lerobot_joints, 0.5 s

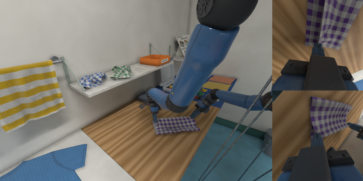R joints 0 1 78 41 -73 167, 458 -76 821, 14 62 -77, -10 78 61, 2. L joints -1 19 63 4 -90 -101, 514 197 823, -13 -6 -99, -97 20 12, 2. Torso joints 791. Base. Camera -191 502 1408, 89 -22 -41, -27 -96 -6
{"right_j1.pos": -0.1, "right_j2.pos": 0.8, "right_j3.pos": 77.7, "right_j4.pos": 40.6, "right_j5.pos": -72.7, "right_j6.pos": 166.7, "right_grip.pos": 2, "left_j1.pos": -0.6, "left_j2.pos": 19.0, "left_j3.pos": 63.0, "left_j4.pos": 3.7, "left_j5.pos": -89.6, "left_j6.pos": -100.8, "left_grip.pos": 2, "t1.pos": 791.3, "forward.pos": 0.0, "left.pos": 0.0, "turn_left.pos": 0.0}

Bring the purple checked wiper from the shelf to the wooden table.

{"right_j1.pos": 0.2, "right_j2.pos": 7.2, "right_j3.pos": 67.3, "right_j4.pos": 39.7, "right_j5.pos": -72.8, "right_j6.pos": 167.3, "right_grip.pos": 0, "left_j1.pos": -1.3, "left_j2.pos": 25.7, "left_j3.pos": 49.2, "left_j4.pos": 3.3, "left_j5.pos": -83.6, "left_j6.pos": -100.4, "left_grip.pos": 0, "t1.pos": 791.3, "forward.pos": 0.0, "left.pos": -0.1, "turn_left.pos": 0.0}
